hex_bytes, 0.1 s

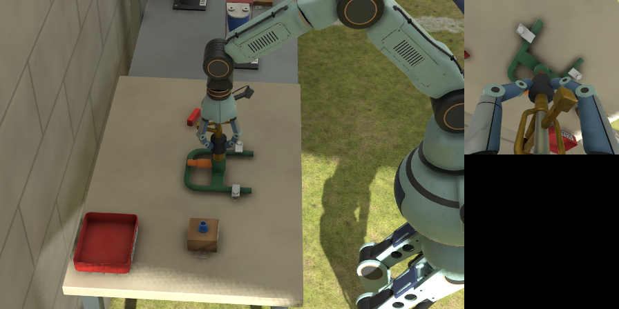R -15 1300 1455, 0 100 0, 7 0 -100, 35, tips 0 -25 146, 22 12 146, -22 13 146. Base. Camera 2265, 1 68 73, 100 -1 0

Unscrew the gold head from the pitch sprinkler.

8008008007FE80357FDC7800800800800800800800800800800800800
